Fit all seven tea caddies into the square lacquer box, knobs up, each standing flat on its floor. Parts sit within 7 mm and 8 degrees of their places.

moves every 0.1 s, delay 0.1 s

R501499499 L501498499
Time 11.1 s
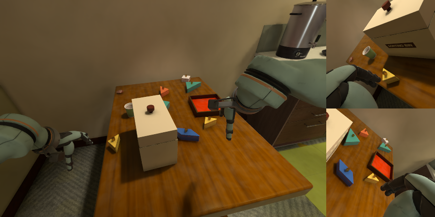C535 R549570329500600500517500599081t513490603i518589604m503590605e609518265 L437593323500600500483500401081t513510603i518411604m503410605e377568253 E510523

R500499499500500501500
R498500498499501503500
R494501497498503508500e500502501 L500498498
R488503497496505513500e499502502
R483504497494507519500e499504503
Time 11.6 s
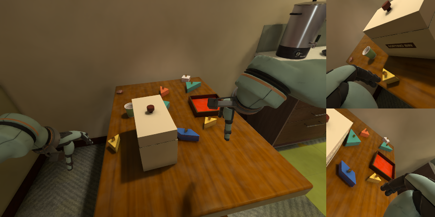C535 R548570328494600498519503598081t513490603i518589604m503590605e609519265 L437593323500600500483500401081t513510603i518411604m503410605e377567253 E510523

R478503496492510524500e502506502
R474501496490513529500e501507503
R470498498487517535500e501509504
R467492500483521540500e501509504
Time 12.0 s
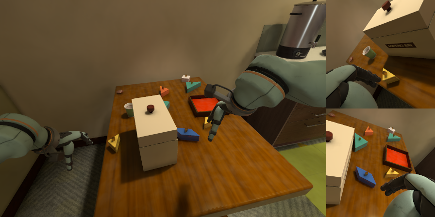C535 R537572327460591490529523593081t513490603i518589604m503590605e609520266 L437593323500600500483500401081t513510603i518411604m503410605e377567253 E510523

R467484504480525544500e501510504
R469477509476529548500e503512503
R475470517472533552500e503514505
R485463526468536555500e503513504
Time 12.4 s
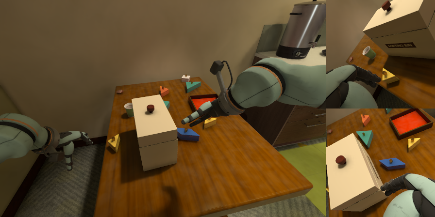C535 R519563330406534497526575560081t513490603i518589604m503590605e610525268 L437593323500600500483500401081t513510603i518411604m503410605e377567253 E510523

R497462535464539557500e502513504
R512464544461541559500e502514504
R529469551459542562500e503515503
R545480553457542565500
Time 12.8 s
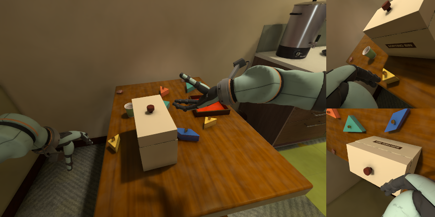C535 R518547346415473546477596513081t513490603i518589604m503590605e611529269 L437593323500600500483500401081t513510603i518411604m503410605e377567253 E510523

R558494552458543566500
R568510547459544567500
R574525538462544567500
R574536526466545565500e501518504
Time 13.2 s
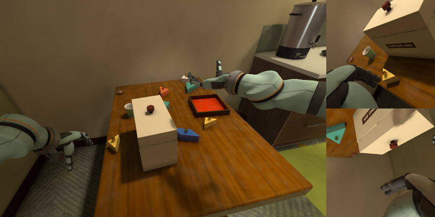C535 R544545372497479598407536506081t513490603i518589604m503590605e612535270 L437593323500600500483500401081t513510603i518411604m503410605e377568253 E510523

R569542514469546563500e499512504
R560542503474547561500e497509504
R549540493479547556500e496510505
R538537486483545550500e495510506
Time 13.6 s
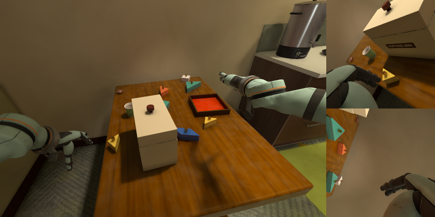C535 R575564379547550572433467567081t513490603i518589604m503590605e612540271 L437593323500600500483500401081t513510603i518411604m503410605e377567253 E510523

R528534482485543543500e494509506
R520530480487540536500e493508506
R514527478489537530500e494507505
R510523478490533525500
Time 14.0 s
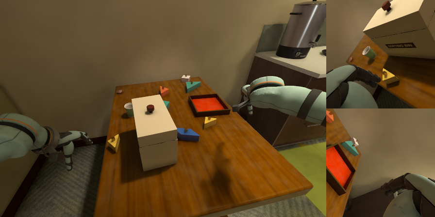C535 R588581371531591528513467594081t513490603i518589604m503590605e611544273 L437593323500600500483500401081t513510603i518411604m503410605e377567253 E510523

R506518479491528520500
R504513482492523515500
R503509485493518510500
R501506488495513507500
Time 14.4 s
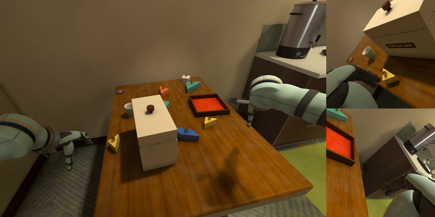C535 R590591362507600506559491580081t513490603i518589604m503590605e610546274 L437593323500600500483500401081t513510603i518411604m503410605e377567253 E510523

R500503493497508504500
R501501496
hold
R500498498500500501500
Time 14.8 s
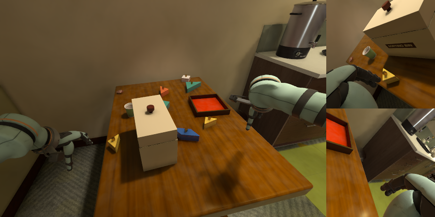C535 R590593359500600500569500572081t513490603i518589604m503590605e609546274 L437593323500600500483500401081t513510603i518411604m503410605e377567253 E510523

R500498499
Lm500501500
L501500503t500494501i500506501m500506500
L501503510t500489501i500511501m500512500
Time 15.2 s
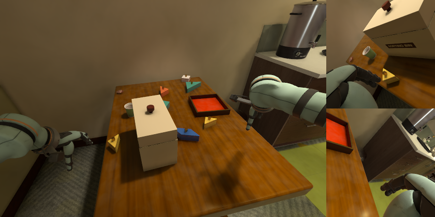C535 R590593359500600500570500572081t513490603i518589604m503590605e609546274 L437593323500600500483500401081t513510603i518411604m503411605e377567253 E510523

L501507519500501500500t500489501i500512501m500512500
L502511528500502500500t500488500i500511500m500512500e513518521
L503515534501502500500t500488500i500511500m500512500e517524524
L503518538501502500500t500488500i500511500m500511500e520526525
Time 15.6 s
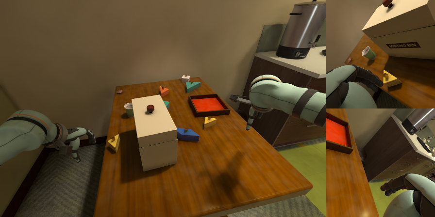C535 R590593359500600500569500572081t513490603i518589604m503590605e609546274 L437597331500600499482499402063t513499605i518424606m503423605e380571259 E510523

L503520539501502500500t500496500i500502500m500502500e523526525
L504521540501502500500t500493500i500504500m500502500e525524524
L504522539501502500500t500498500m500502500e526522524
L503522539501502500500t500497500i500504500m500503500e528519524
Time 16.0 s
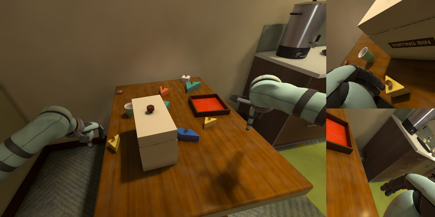C535 R590593359500600500569500572081t513490603i518589604m503590605e609546274 L438606349500600499479499402045t513489605i518431606m503431605e389581269 E510523

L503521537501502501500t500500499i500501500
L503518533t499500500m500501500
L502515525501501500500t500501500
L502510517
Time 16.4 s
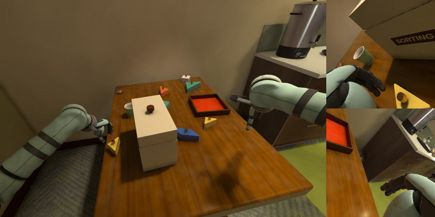C535 R590593358500600500569500572081t513490603i518589604m503590605e609546274 L439616365500600499476499403040t513487604i518434606m504434605e400587279 E510523

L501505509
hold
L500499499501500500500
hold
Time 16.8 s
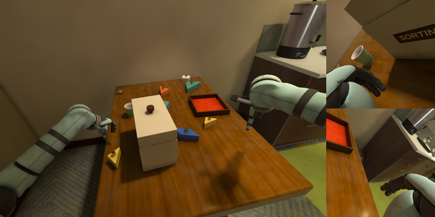C535 R590593358500600500569500572081t513490603i518589604m503590605e609546274 L439619370500600499475499403041t513487604i518434606m504434605e404588281 E510523

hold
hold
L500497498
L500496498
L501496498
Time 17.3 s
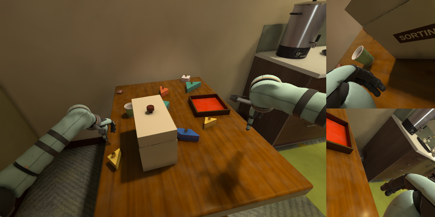C535 R590593358500600500569500572081t513490603i518589604m503590605e609546274 L439619370500600500475500403041t513487604i518434606m504434605e404588281 E510523

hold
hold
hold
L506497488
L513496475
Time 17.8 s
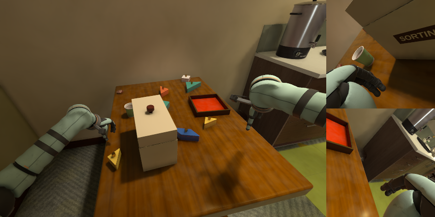C535 R590593358500600500569500572081t513490603i518589604m503590605e609546274 L439619370500600500475500403041t513487604i518434606m504434605e403588281 E510523

L519497463
L523498457
L520500463
L513501475
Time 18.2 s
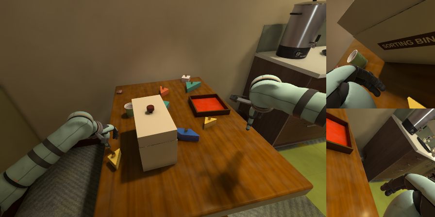C535 R590593358500600500569500572081t513490603i518589604m503590605e609546274 L447618356500600501475501403041t513487604i518434606m504434605e398590275 E510523

L506501488
L502500496
L501498498
hold
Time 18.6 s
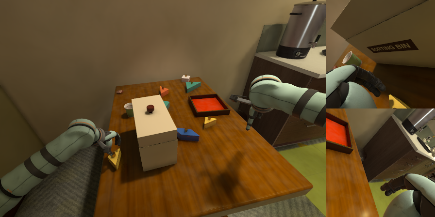C535 R590593359500600500569500572081t513490603i518589604m503590605e609546274 L450619350500600500475500403041t513487604i518434606m504434605e397591272 E510523

Lt500497500i500503500m500503500
L497499496t500495500i500506500m500505500
L495501493m500505500
L496506493t500495500i500506500m500505500
